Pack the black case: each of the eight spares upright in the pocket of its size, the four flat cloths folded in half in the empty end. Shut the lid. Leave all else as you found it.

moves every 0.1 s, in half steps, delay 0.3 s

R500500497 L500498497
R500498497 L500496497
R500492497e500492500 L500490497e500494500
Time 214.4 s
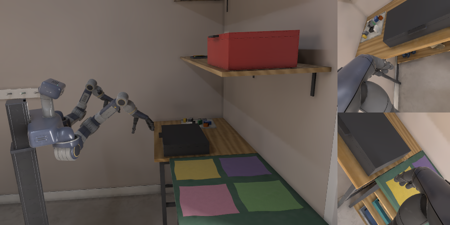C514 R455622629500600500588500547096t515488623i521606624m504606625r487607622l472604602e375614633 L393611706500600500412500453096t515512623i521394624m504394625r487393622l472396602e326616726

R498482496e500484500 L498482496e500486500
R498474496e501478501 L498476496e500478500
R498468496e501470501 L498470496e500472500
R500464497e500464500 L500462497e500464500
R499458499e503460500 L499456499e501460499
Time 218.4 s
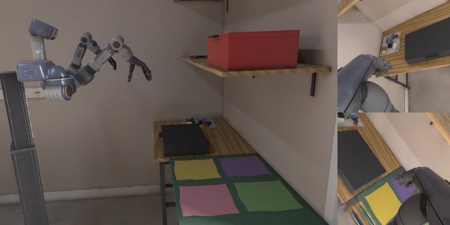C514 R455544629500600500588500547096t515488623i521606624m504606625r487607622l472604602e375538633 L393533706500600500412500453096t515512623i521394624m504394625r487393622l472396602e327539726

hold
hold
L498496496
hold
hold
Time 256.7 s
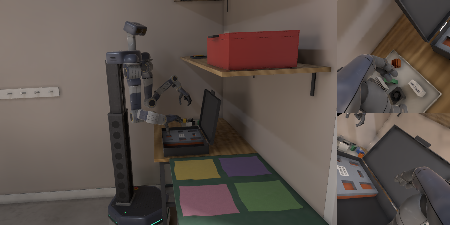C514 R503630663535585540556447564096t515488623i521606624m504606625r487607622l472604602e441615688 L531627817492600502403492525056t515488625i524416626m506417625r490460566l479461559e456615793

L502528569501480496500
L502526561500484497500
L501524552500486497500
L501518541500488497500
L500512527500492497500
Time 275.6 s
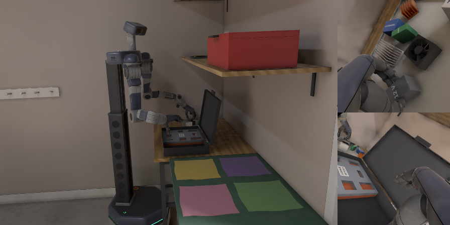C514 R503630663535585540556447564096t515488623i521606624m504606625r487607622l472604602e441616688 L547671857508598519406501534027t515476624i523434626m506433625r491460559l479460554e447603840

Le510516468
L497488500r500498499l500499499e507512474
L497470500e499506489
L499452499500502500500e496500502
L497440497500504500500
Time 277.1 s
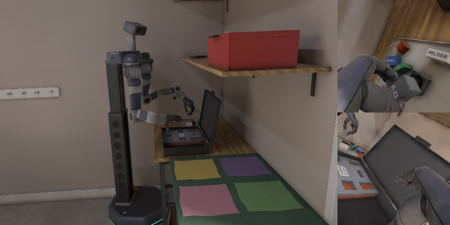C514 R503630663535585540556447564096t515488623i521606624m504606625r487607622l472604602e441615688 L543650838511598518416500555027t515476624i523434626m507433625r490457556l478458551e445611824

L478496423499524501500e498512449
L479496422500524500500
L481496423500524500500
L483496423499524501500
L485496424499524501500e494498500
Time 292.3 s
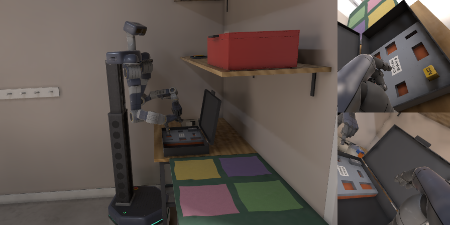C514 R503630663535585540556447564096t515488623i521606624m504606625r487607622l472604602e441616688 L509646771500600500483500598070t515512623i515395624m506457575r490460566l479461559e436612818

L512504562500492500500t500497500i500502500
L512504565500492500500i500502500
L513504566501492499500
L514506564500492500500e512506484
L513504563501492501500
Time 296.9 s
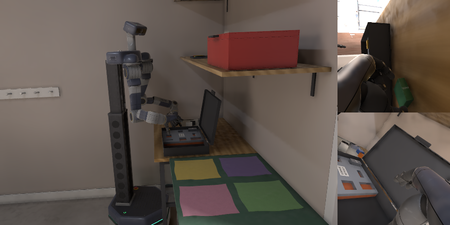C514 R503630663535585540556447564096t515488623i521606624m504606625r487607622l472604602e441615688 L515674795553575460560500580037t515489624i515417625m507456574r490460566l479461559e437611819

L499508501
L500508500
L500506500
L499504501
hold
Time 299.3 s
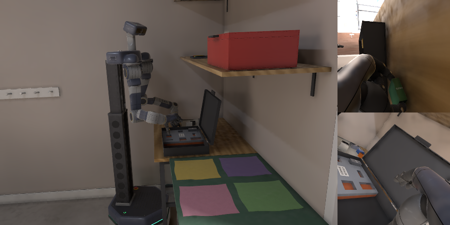C514 R503630663535585540556447564096t515488623i521606624m504606625r487607622l472604602e441615688 L516677795553575460560500580027t515482624i515425625m507456568r490460560l479460554e438612819

L499488499
L499482501t501487498m500499498r499499499l500499499
L499482501
L497482500
L497486500r500499499
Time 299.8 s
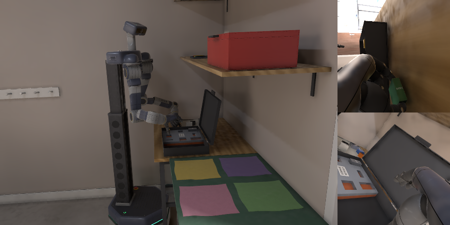C514 R503630663535585540556447564096t515488623i521606624m504606625r487607622l472604602e441615688 L516675795553575460560500580027t515482624i515425625m507456564r490459557l479459552e438612819

L499490501
L500494500
hold
hold
L497480500
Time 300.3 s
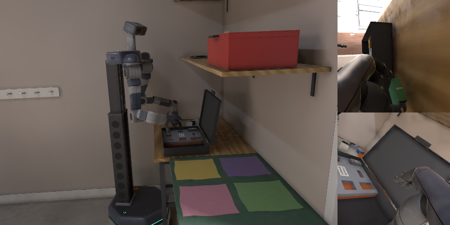C514 R503630663535585540556447564096t515488623i521606624m504606625r487607622l472604602e441615688 L516672795553575460560500580027t515482624i515425625m507455563r490458556l478458551e437611819

L497460500
L497452497503492506500
L496452496505482510500
L493454493506478514500
L491460489506474517500
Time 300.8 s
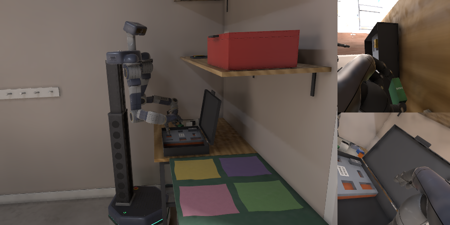C514 R503630663535585540556447564096t515488623i521606624m504606625r487607622l472604602e441615688 L516666795553575461559500581027t515482624i515425625m507455563r490458556l478458551e436611819

L491464486506474517500
L488468486505474515500
L488472484505474515500
L488476484506474517500
L489482482504474517500
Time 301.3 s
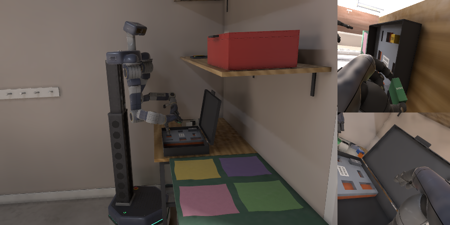C514 R503630663535585540556447564096t515488623i521606624m504606625r487607622l472604602e441615688 L514655793549584478540501592027t515482624i515425625m507455563r490458556l478458551e429609819

L491486483501474517500
L492488485499476518500
L494490483497476519500
L493490481494476519500
L493490481492476520500
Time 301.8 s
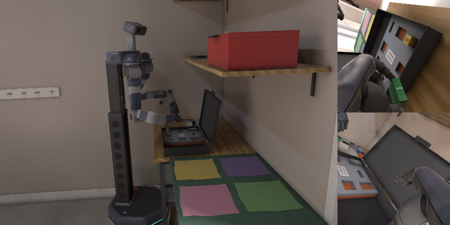C514 R503630663535585540556447564096t515488623i521606624m504606625r487607622l472604602e441615688 L511651789538592492516502599027t515482624i515425625m507455563r490458556l478458551e424607819

L493490478492476520500
L495490476495476520500
L495490476495476520500
L495492476494476519500t502487498
L493494475494476519500
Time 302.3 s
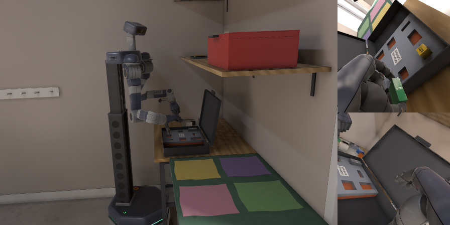C514 R503630663535585540556447564096t515488623i521606624m504606625r487607622l472604602e441615688 L509648783522597494492508599027t515482624i515425625m507455563r490458556l478458551e424608817

L494494473494476519500
L494494473494476519500
L496494472494476519500
L494494471495476520500
L493494469495476520500
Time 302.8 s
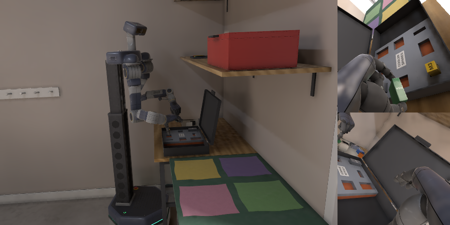C514 R503630663535585540556447564096t515488623i521606624m504606625r487607622l472604602e441615688 L508647776505600492468509594027t516483624i515425625m507455563r490458556l478458551e425609816

L494496471494476519500
L494498471494476519500
L493498469494476519500
L493498469494476519500
L491498471491476516500
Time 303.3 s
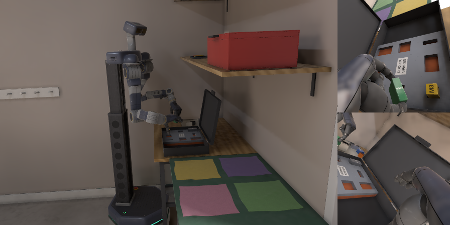C514 R503630663535585540556447564096t515488623i521606624m504606625r487607622l472604602e441615688 L506646767489598486446506584027t516483624i515425625m507455563r490458556l478458551e426610814

L490500469488476513500
L489500468486474512500
L488500465485474508500
L488500462485474505500
L488502462485472505500
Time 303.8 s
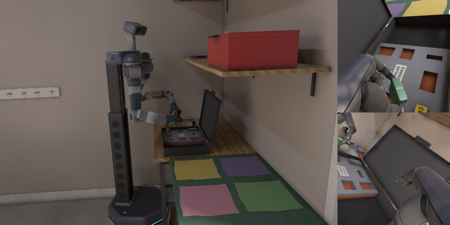C514 R503630663535585540556447564096t515488623i521606624m504606625r487607622l472604602e441615688 L504645758478594474428502569027t516483624i515425625m507455563r490458556l478458551e426609815

L487502461483472506500
L487502458483474506500e484488512
L487502458486474506500
L485502457486472506500
L486504455483472506500
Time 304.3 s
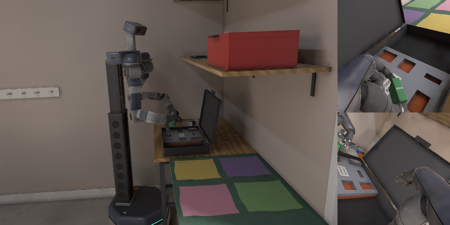C514 R503630663535585540556447564096t515488623i521606624m504606625r487607622l472604602e441615688 L501646747481587455412505548027t516483624i515425625m507455563r490458556l478458551e420606818

L488504454483474506500
L486504455483474506500
L486504455483472506500
L489504455483472506500
L489508455485474505500
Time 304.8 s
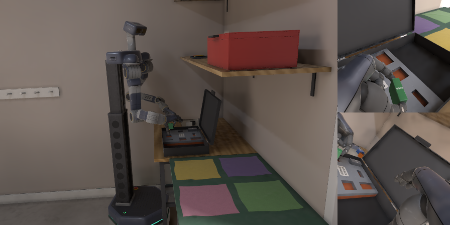C514 R503630663535585540556447564096t515488623i521606624m504606625r487607622l472604602e441615688 L498646733489579439403504523027t516483624i515425625m507455563r490458556l478458551e415604816

L489518452489478503500
L491530451492480503500
L494540465494486500500
L496546483496494499500
L499542499499498499500
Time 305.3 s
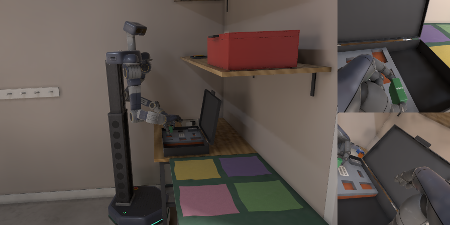C514 R503630663535585540556447564096t515488623i521606624m504606625r487607622l472604602e441615688 L496650720501570429400501499027t516483624i515425625m507455563r490458556l478458551e407601803

L499530504
L499516504
hold
hold
hold
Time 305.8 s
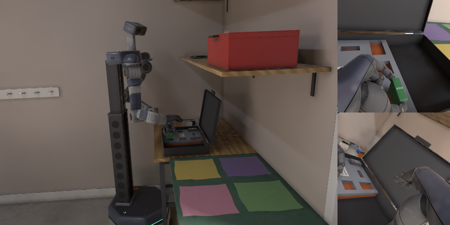C514 R503630663535585540556447564096t515488623i521606624m504606625r487607622l472604602e441615688 L496660716505568427400501494027t516483624i515425625m507455563r490458556l478458551e407601795

L500502503499500501500
L500506506497500503500
L500508506496500502500
L499506504
Lt500487498
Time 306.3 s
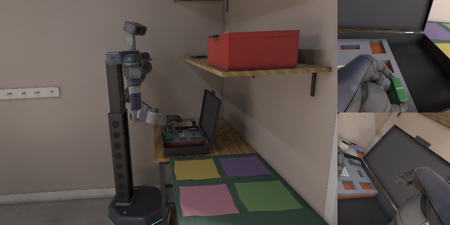C514 R503630662535585540556447564096t515488623i521606624m504606625r487607622l472604602e441615688 L496661716504568427400500494027t516483624i515425625m507455563r490458556l478458551e407602796

L499504501
L499508501
L499510501
L499510501
L499510501
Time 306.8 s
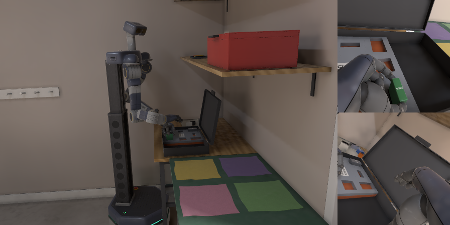C514 R503630662535585540556447564096t515488623i521606624m504606625r487607622l472604602e441615688 L496662717504567426400500494027t515483624i515425625m507455563r490458556l478458551e409603798

L497508503
L497506503
L499506501
hold
hold
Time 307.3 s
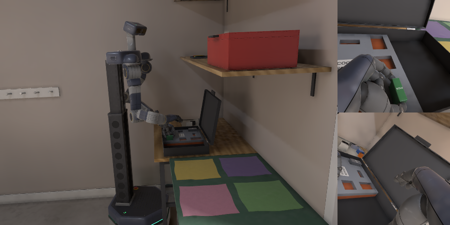C514 R503630663535585540556447564096t515488623i521606624m504606625r487607622l472604602e441615688 L496665717504567426400500494027t515483624i515425625m507455563r490458556l478458551e410603798

Li501512498
Lt500494499i500506499
Lt500501500i500499500
Lt500502500i500498500
Lt500503500i500497500
Lt500503500i500497500
Lt500503500i500497500
Li500497500m500501504r500500503l500500502
Lm500502507r500501504l500501503
Lm500502507r500503504l501502506
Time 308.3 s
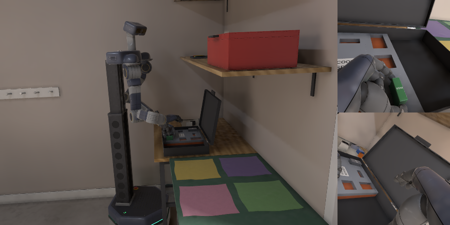C514 R503630663535585540556447564096t515488623i521606624m504606625r487607622l472604602e441615688 L496666717504567426400500494033t515486624i515421625m507455563r490458556l478458551e410604798

Lm499500506r500501505
Lm499499505r500501505l500500503
Lr500500504l500500502
Ll500500502
Lr500500502
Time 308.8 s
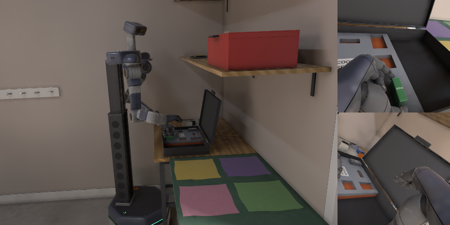C514 R503630663535585540556447564096t515488623i521606624m504606625r487607622l472604602e441615688 L496666717504567426400500494035t515488624i515419625m506457571r490460562l479460557e411604798

Lr500500501
L497500503l500501501
hold
L500500503
hold
L499500501
L499494501t500505500i500495500
L499476501
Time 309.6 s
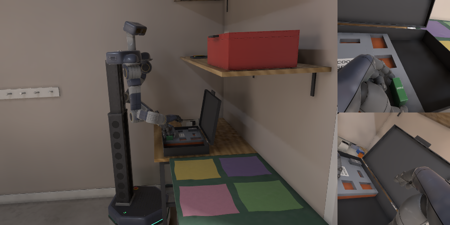C514 R503630663535585540556447564096t515488623i521606624m504606625r487607622l472604602e441615688 L496666717504567426400500494035t515488624i515419625m506456574r490460566l478461560e411604798

L499458501503500500500
L497448506507502501500i500498500
L502446515513502501500
L508450539520504499500
L513456560524504500500
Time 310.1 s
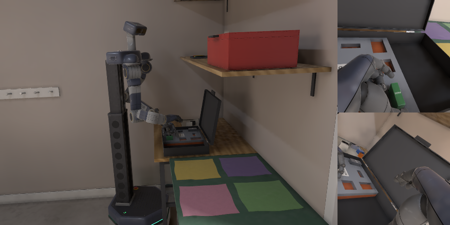C514 R503630663535585540556447564096t515488623i521606624m504606625r487607622l472604602e441615688 L496660717504568427400500495042t515492624i515414625m506456574r490460566l478461560e408602797

L517464580526504502500
L521472590524504500500
L521478590524504500500
L523486585524504500500
L522492580521504500500
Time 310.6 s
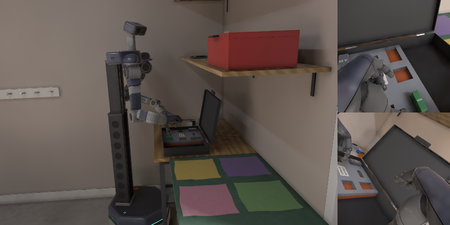C514 R503630662535585540556447564096t515488623i521606624m504606625r487607622l472604602e441615688 L499649732501582442400500498043t515493624i515414625m506456574r490460566l478461560e403598796

L524496575517504499500
L525498574517502499500
L528500574516502501500
L529500575516502501500
L531498574515504498500
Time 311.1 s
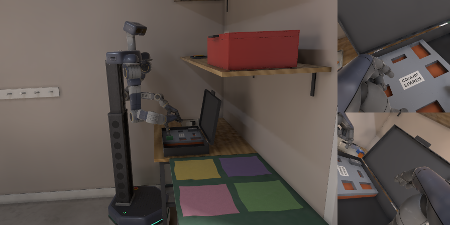C514 R503630663535585540556447564096t515488623i521606624m504606625r487607622l472604602e441615688 L506646755500591459400500501043t515493624i515414625m506456574r490460566l478461560e405600802

L531498574515504498500
L533500573516502501500
L533500573516502501500
L535498572517502499500
L535498572515502498500
